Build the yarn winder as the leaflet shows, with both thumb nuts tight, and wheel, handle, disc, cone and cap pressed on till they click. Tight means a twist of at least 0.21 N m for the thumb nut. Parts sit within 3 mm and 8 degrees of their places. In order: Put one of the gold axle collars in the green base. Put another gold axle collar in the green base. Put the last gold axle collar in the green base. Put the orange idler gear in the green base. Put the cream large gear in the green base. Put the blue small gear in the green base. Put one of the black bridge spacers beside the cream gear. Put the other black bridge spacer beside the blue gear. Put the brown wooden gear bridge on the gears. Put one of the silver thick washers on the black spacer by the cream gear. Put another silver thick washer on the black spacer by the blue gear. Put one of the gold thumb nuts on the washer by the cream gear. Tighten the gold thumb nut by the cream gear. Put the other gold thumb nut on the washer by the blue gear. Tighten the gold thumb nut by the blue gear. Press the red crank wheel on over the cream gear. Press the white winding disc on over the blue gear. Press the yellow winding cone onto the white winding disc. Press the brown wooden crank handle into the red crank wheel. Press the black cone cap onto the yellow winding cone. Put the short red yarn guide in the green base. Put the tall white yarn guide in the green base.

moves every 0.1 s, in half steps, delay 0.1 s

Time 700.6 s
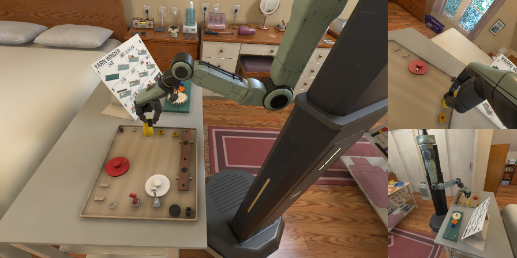C544 R466622392498600499401498510004t520541648i521573650m508554576r487552567e580587391

R539490594
R539492594501498498500
R538492596501496498500
R538494596
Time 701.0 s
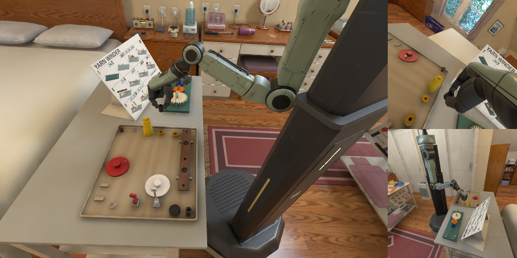C544 R475620414498600499400498508004t520541648i521573650m508554576r487552567e584587389

R536496595501498498500
R536502592501496498500
R535506589
R530514574501498498500
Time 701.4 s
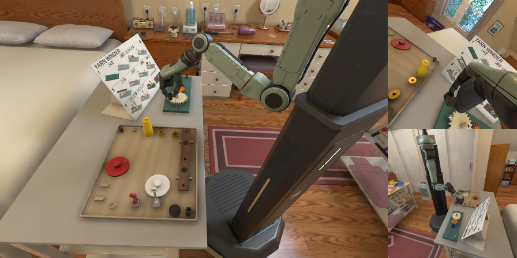C544 R483620434497600499400497505004t520541648i521573650m508554576r487552567e582587389

R523520558
R515526536
R507526516
R502516504
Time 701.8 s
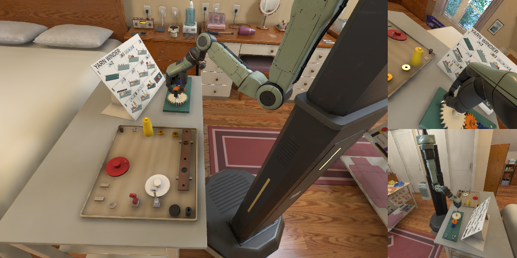C544 R488625445498600499400498504004t520541648i521573650m508554576r487552567e579587391

hold
R500500500502500501500
hold
hold
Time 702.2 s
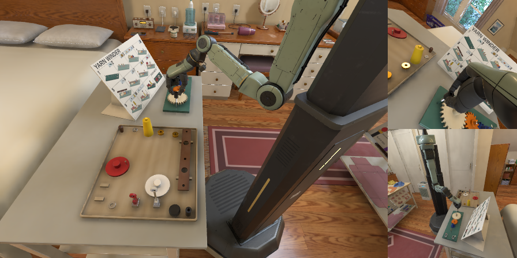C544 R488626446497600499400497504004t520541648i521573650m508554576r487552567e579587391

R500504500
R500510500
R501512498
R501510498
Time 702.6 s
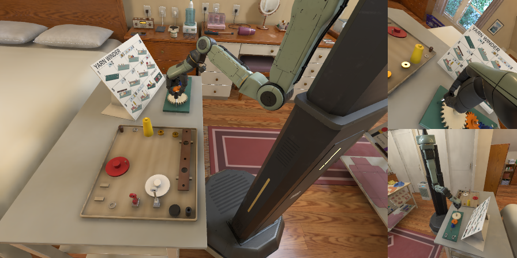C544 R488627446497600500400497504004t520541648i521573650m508554576r487552567e580587391

R500508500
R500508500
hold
hold
